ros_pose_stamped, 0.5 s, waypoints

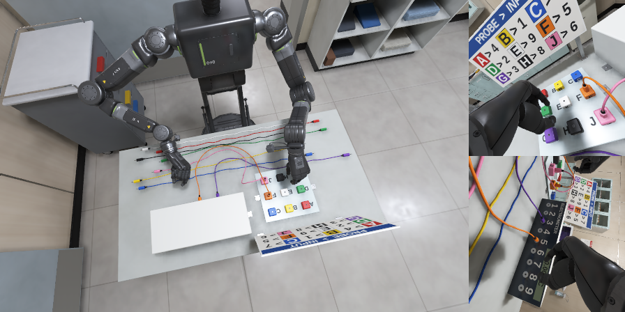R 491 -285 112, 72 -42 -55, 50 86 0, 14, tips 15 27 125, 15 67 125, 7 44 71, -10 40 65, -22 39 58. L 572 197 117, 4 -4 -100, -99 -11 -4, 12, tips 15 -27 124, 16 -66 125, 6 -43 72, -10 -40 66, -21 -39 59. Base. Camera 770 -48 1003, -36 3 -93, 19 98 -5
right_pose: {position: {x: 0.4911, y: -0.2846, z: 0.1119}, orientation: {x: 0.229, y: 0.849, z: -0.123, w: 0.460}}
right_gripper: {position: 0.0137}
right_thumb: {thumb_x: 0.0154, thumb_y: 0.0267, thumb_z: 0.1249}
right_index: {index_x: 0.0151, index_y: 0.0668, index_z: 0.1255}
right_middle: {middle_x: 0.0067, middle_y: 0.0439, middle_z: 0.0709}
right_ring: {ring_x: -0.0098, ring_y: 0.0401, ring_z: 0.0655}
right_little: {little_x: -0.0215, little_y: 0.0392, little_z: 0.0581}
left_pose: {position: {x: 0.5716, y: 0.1973, z: 0.1172}, orientation: {x: 0.745, y: -0.667, z: 0.028, w: 0.001}}
left_gripper: {position: 0.0122}
left_thumb: {thumb_x: 0.0154, thumb_y: -0.0273, thumb_z: 0.1245}
left_index: {index_x: 0.0156, index_y: -0.0664, index_z: 0.1255}
left_middle: {middle_x: 0.0063, middle_y: -0.0426, middle_z: 0.0722}
left_ring: {ring_x: -0.0096, ring_y: -0.0404, ring_z: 0.0658}
left_little: {little_x: -0.0210, little_y: -0.0389, little_z: 0.0594}
base: {forward: 0.0000, left: 0.0000, turn_left: 0.000}

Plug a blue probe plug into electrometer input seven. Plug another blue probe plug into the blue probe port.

right_pose: {position: {x: 0.4637, y: -0.3944, z: 0.1152}, orientation: {x: 0.461, y: 0.747, z: -0.253, w: 0.406}}
right_gripper: {position: 0.0136}
right_thumb: {thumb_x: 0.0153, thumb_y: 0.0268, thumb_z: 0.1249}
right_index: {index_x: 0.0151, index_y: 0.0666, index_z: 0.1254}
right_middle: {middle_x: 0.0061, middle_y: 0.0438, middle_z: 0.0745}
right_ring: {ring_x: -0.0098, ring_y: 0.0401, ring_z: 0.0660}
right_little: {little_x: -0.0213, little_y: 0.0393, little_z: 0.0583}
left_pose: {position: {x: 0.5083, y: 0.2802, z: 0.1204}, orientation: {x: 0.693, y: -0.670, z: -0.180, w: -0.196}}
left_gripper: {position: 0.0119}
left_thumb: {thumb_x: 0.0153, thumb_y: -0.0275, thumb_z: 0.1245}
left_index: {index_x: 0.0158, index_y: -0.0669, index_z: 0.1254}
left_middle: {middle_x: 0.0063, middle_y: -0.0436, middle_z: 0.0738}
left_ring: {ring_x: -0.0096, ring_y: -0.0404, ring_z: 0.0660}
left_little: {little_x: -0.0207, little_y: -0.0390, little_z: 0.0595}
